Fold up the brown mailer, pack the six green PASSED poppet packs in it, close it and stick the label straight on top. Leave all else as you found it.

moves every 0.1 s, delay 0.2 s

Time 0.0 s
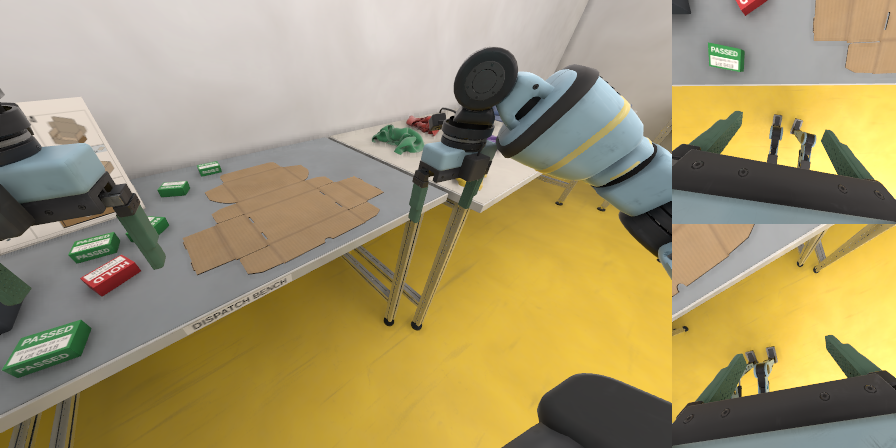C537 R548562340500600500592500538110e608540304 L434548289501600501593499538110e385527240 E478537

hold
R500498500 L500498500
R500492500e500493499 L500492500e501494499
R500485500e500485498 L500485499e502486498
R500480499e500480498 L501480499e502480498
R500476499e498480499 L501477500e503479498
R500478500501500500500e498481499 L500478500501500500500e503481499
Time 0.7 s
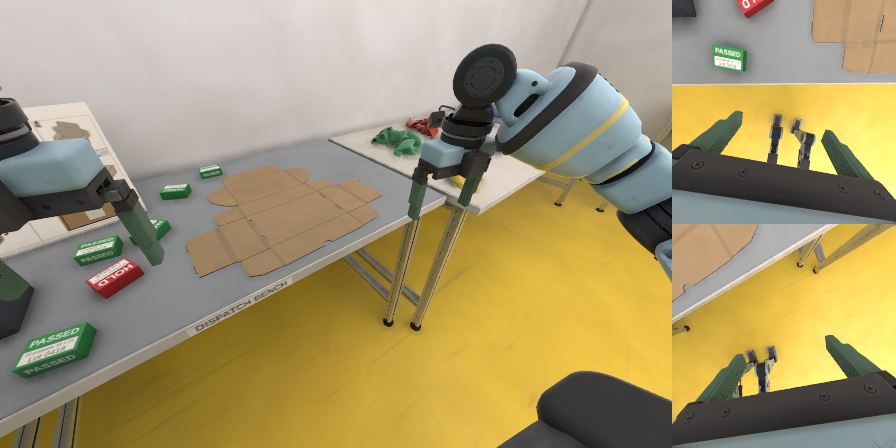C537 R548561341500600500592500538110e607540305 L434546290501600501592499538110e385527241 E478537

R500479501e499480498 L500479500e502480498
R500478500e499478498 L500478500e502478497
R500479500e499478498 L500478500e503478498
R500482500e499481498 L499482500e502481498
R500481500e499481498 L499482500e502480498
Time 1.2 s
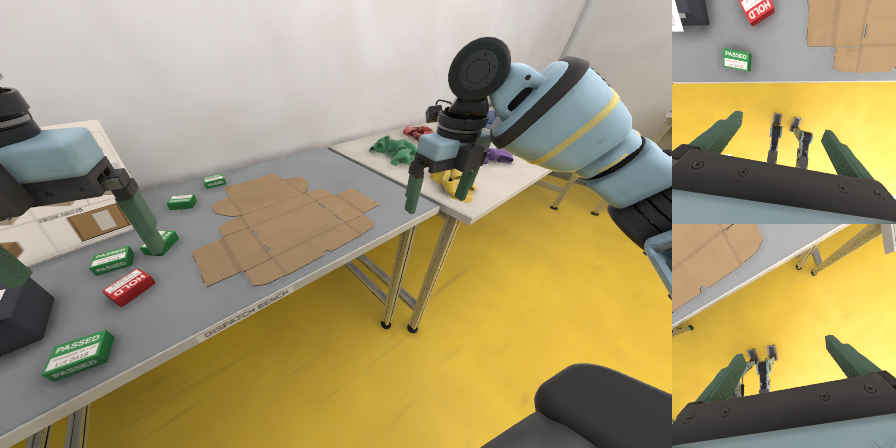C537 R547559344500600501592500538110e605539307 L432545293501600502593499538110e385526242 E478537

R500478500e499479498 L500479500e502478498
R500476500e499477498 L501476500e503477498
R500479500e499478498 L500478500e503478498
R500482500e499482498 L500482500e502481498
R500482500e499481498 L500482500e503481499
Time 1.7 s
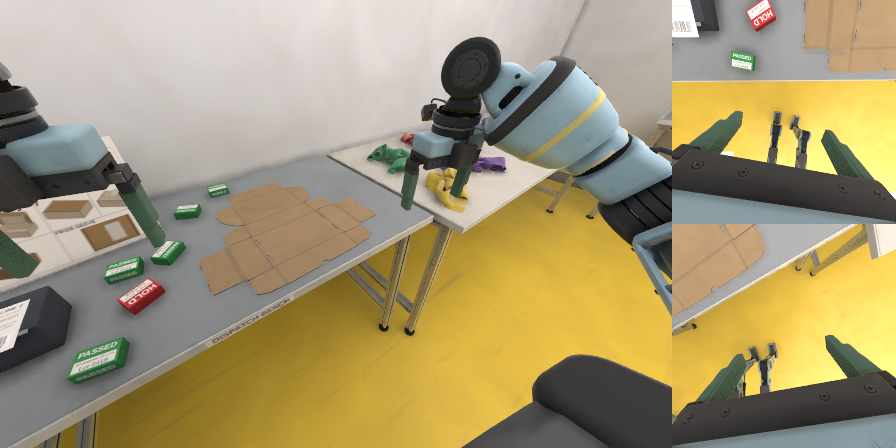C537 R545559347499600501592500538110e603539309 L431545295500600502593499538110e385526244 E478537

R500482500e499480497 L500482501e503481498
R500488500e500482497 L500488501e501483497
R499496501499500500500e500490498 L500496501499500500500
hold
hold
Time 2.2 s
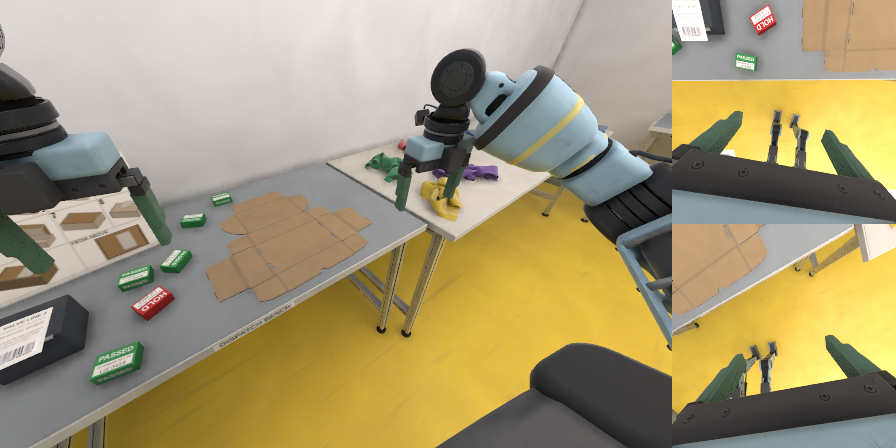C537 R544564351499600500592500538110e601542312 L430549300501600501592499538110e385529246 E478537

hold
L500498499
hold
R500500500 B501499501
B502496502
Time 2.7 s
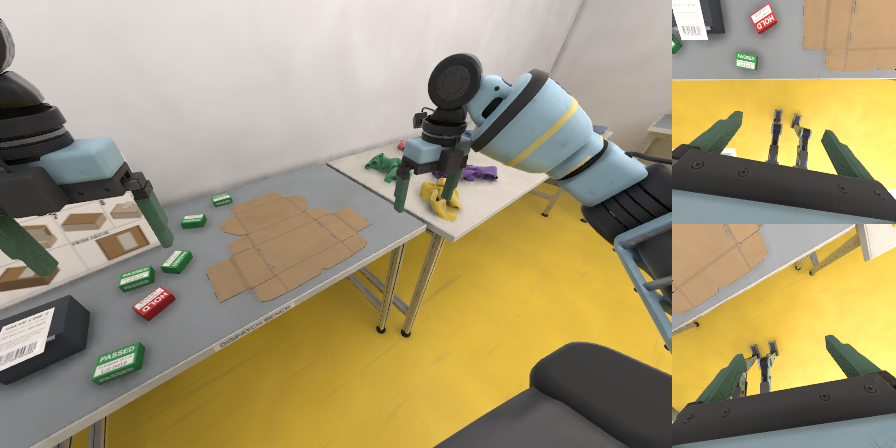C537 R544564351500600500592500538110e601542312 L430549299501600501592499538110e385529246 E478537

B504492503
B507488505
B509485508
B511481510
B513478511
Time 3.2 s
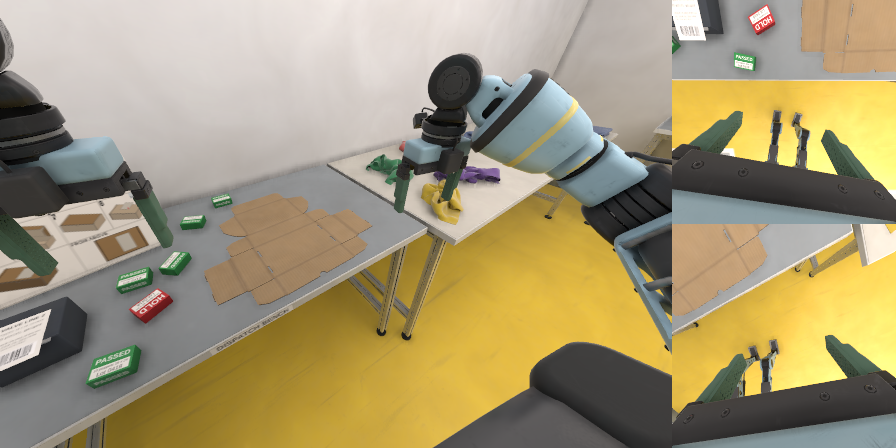C537 R544564351500600500592500538110e601542312 L430549299501600501592499538110e385529246 E478537

B514475512
R501500501 B516472513
B517469515
B519467516
B520466517
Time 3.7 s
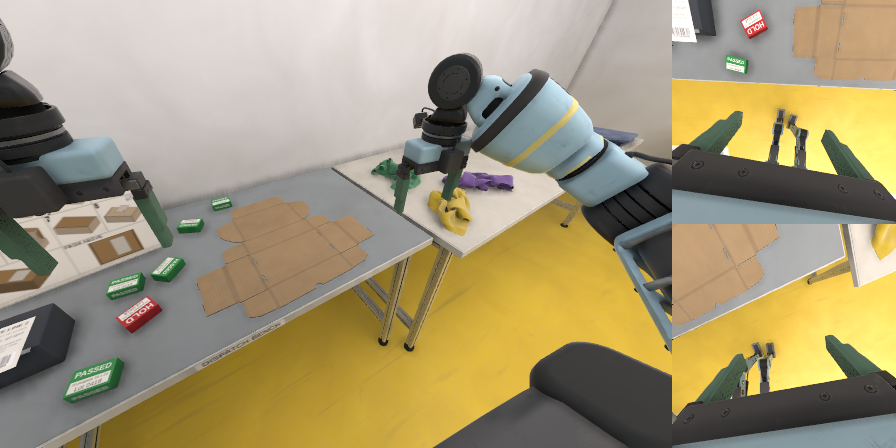C537 R544564351500600500592500538110e601542312 L430549299501600501592499538110e385529246 E478537

B521465517
B521463518
B521463519
B522463519
B522462518
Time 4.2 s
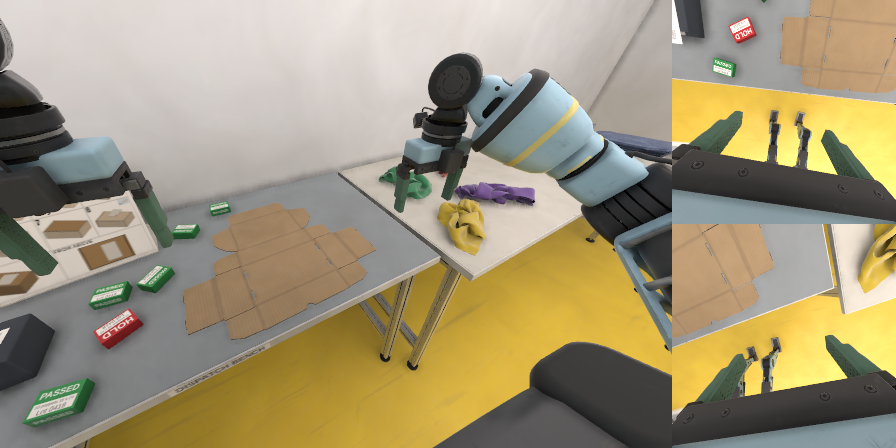C537 R544564351500600500592500538110e601542312 L430549299501600501592499538110e385529246 E478537

B522463518
B521464518
B520466517
B518468516
B517469515
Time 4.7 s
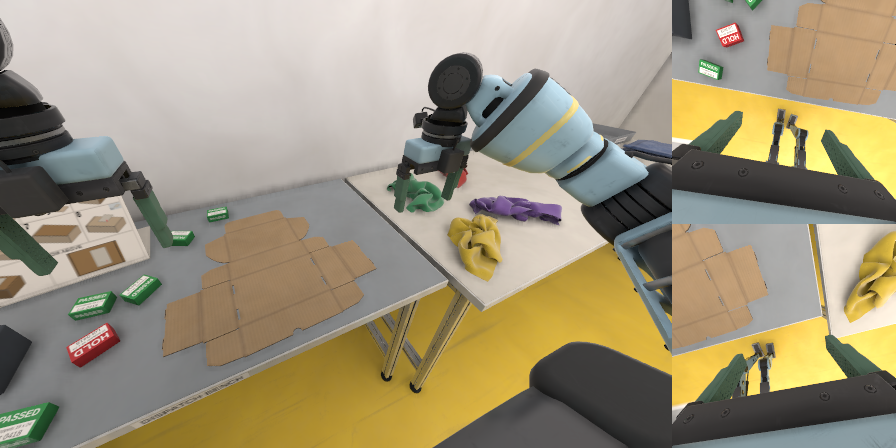C537 R544564351500600500592500538110e601542311 L430549299500600501592499538110e385529246 E478537

B516471514
B515474512
B513478511
B511481509
B509484508
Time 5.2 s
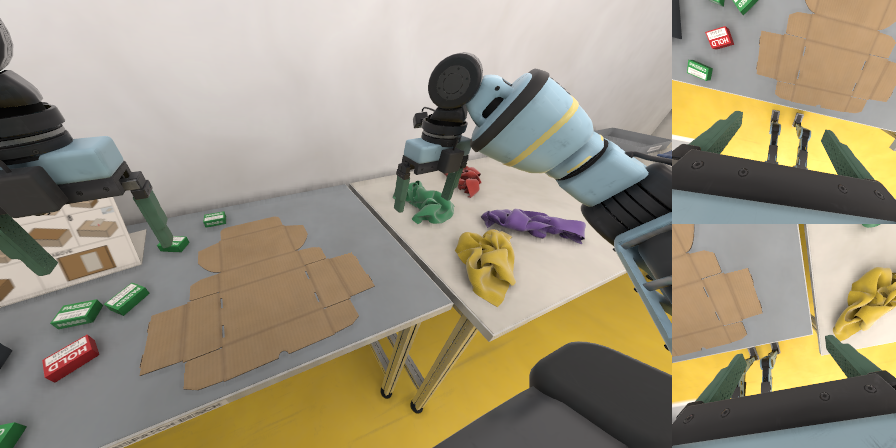C537 R544564351499600500592501538110e601542311 L430549299500600501592499538110e384529246 E478537

B507488506
B505492504
B503495502
hold
hold
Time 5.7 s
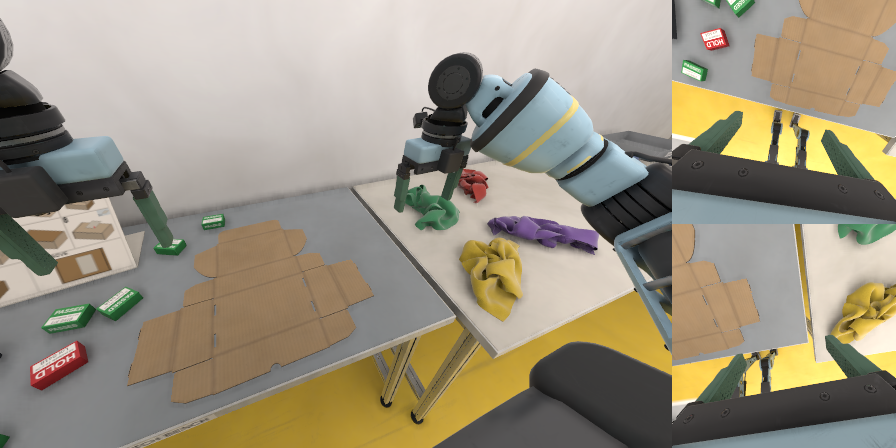C537 R544564351500600500592500538110e601542311 L430549299501600501592499538110e385529246 E478537

hold
hold
hold
E501500
E516503
E543509
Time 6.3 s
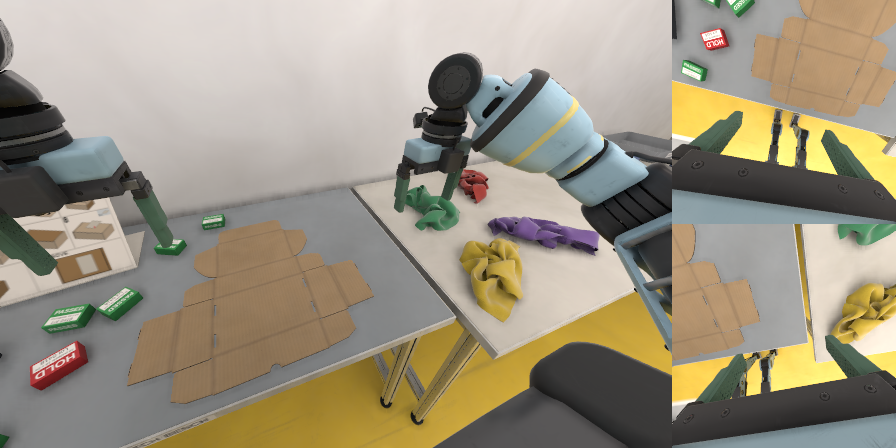C537 R544564351500600500592500538110e601542311 L430549299501600501593499538110e385529246 E478537

E570515
E581517
E569514
hold
hold
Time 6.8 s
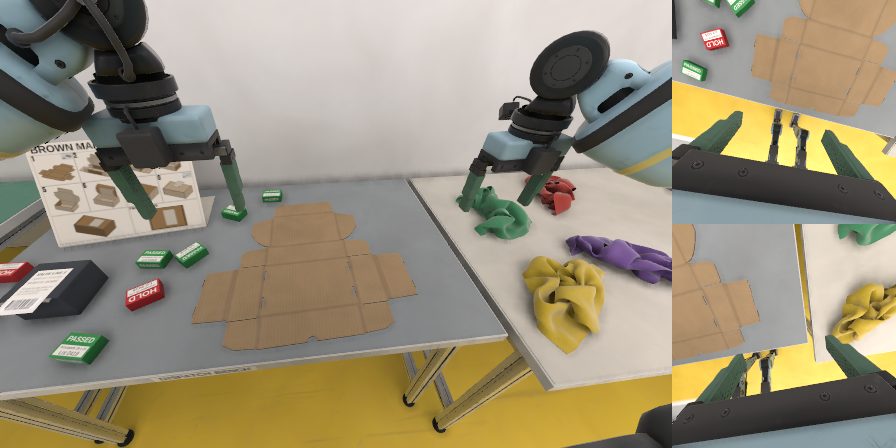C541 R584562329500600500600500504110e624540272 L459547319501600500600499504110e399527284 E498541

hold
hold
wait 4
L501501500
L503502499499500498500
L506503497497499496500
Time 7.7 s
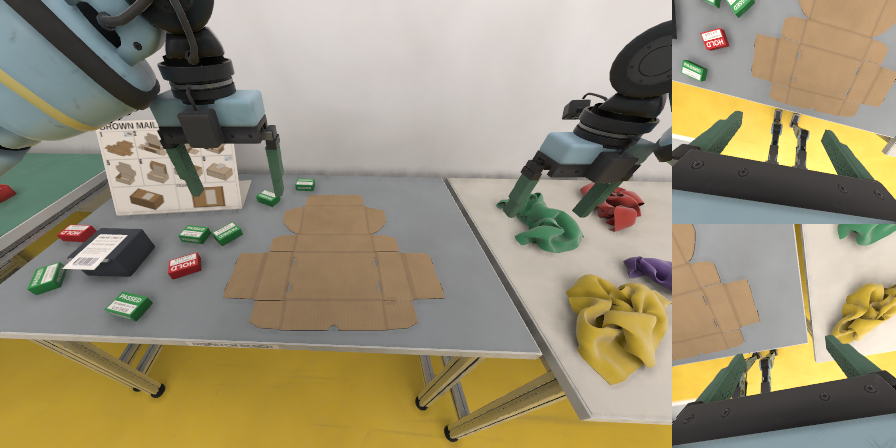C542 R588562325500600500600500500110e626540267 L463547321501600500600499500110e401527288 E500542

L509503496496499495500e498500499
L512504495495498493500e498500499
L515505494494497492500e498500499
L517506493493497490500e497502499
L519504492492496489500e498504500
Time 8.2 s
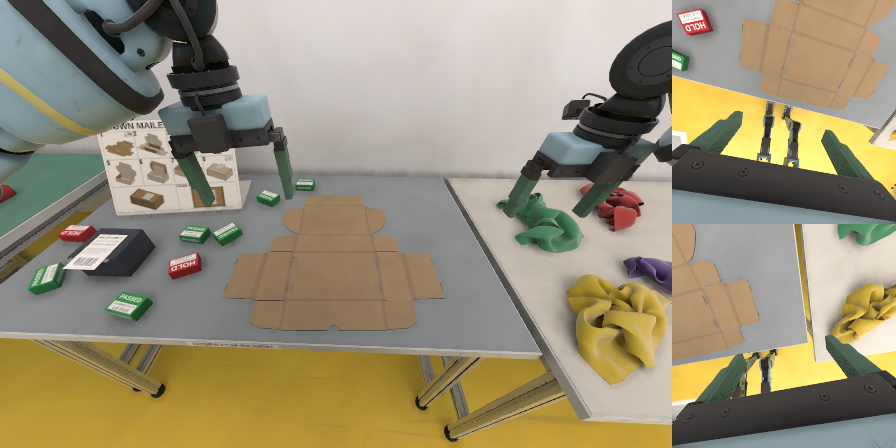C542 R588562326500600500600500500110e626540267 L468550318512599492599488504110e400528289 E500542

L522503491490495487500e498504500
L525501490488493486500e497503499
L526499490486492485500e497503499
L527496490484491484500e498505500
L528493491483488483500e497506500
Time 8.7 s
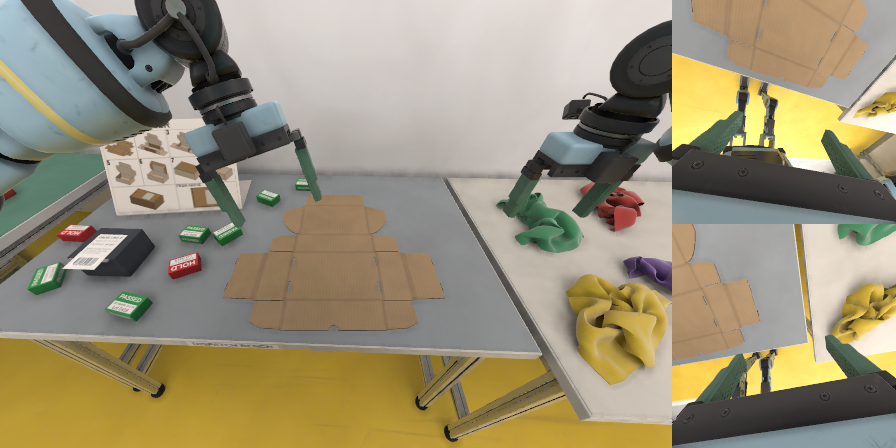C542 R588562325500600500600500500110e626540267 L481551313537589476592467519110e399530288 E500542

L529489494481486482500e494506498
L529485497479485482500e496506499
L528482503477483482500e495506498
L526480509474481482500e496507499
L522477516472479483500e496507499
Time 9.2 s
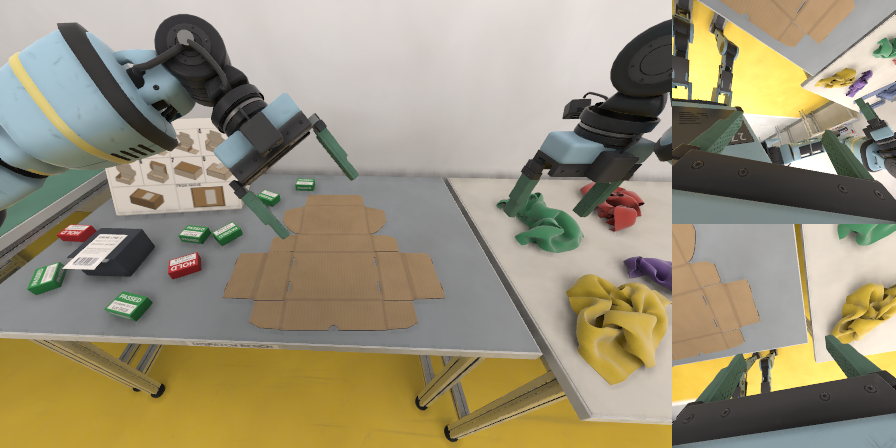C542 R588562325500600500600500500110e626540267 L497544311571559462568454557110e398532288 E500542

L519476524470478483500e495507498
L515477532469476483500e496507499
L509482541467475484500e496508499
L502486550465474485500e495508498
L495493557463472486500e495507498
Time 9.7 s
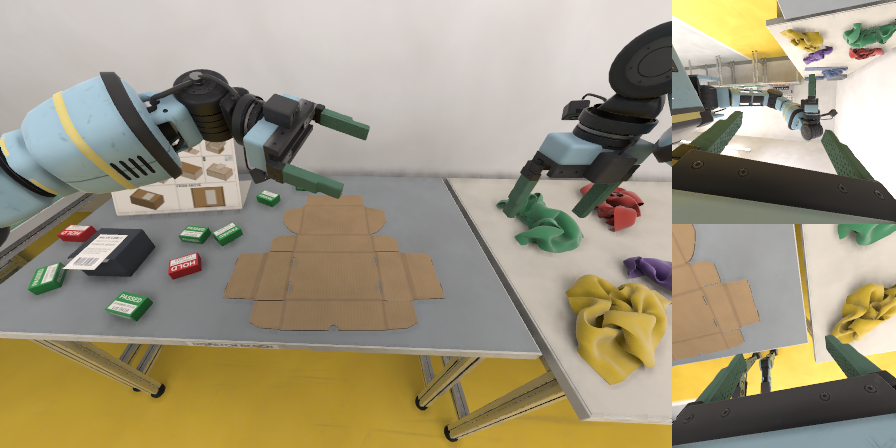C542 R588562325500600500600500500110e626540267 L506532326597513478523486596110e395536287 E500542

L488503562461471487500e494507497
L480513565461471488500e494508497
L473525565460471488500e495508498
L466536563459470489500e494508497
L459546558458470490500e494508497
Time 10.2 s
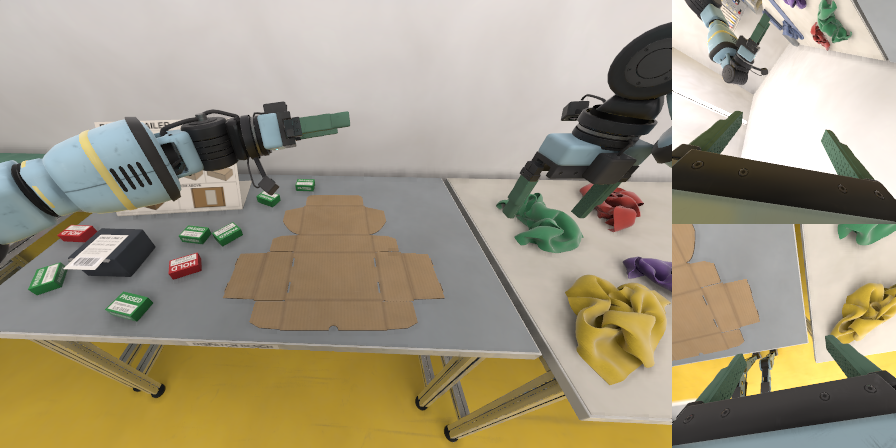C542 R588562325500600500600500500110e626540267 L498536360594492532478557579110e393540286 E500542

L455556551457470490500e495508497
L454561541456470488500e497508498
L456560531454469485500e500506500
L462554522454470482500e503503502
L471544513459472480500e505501503
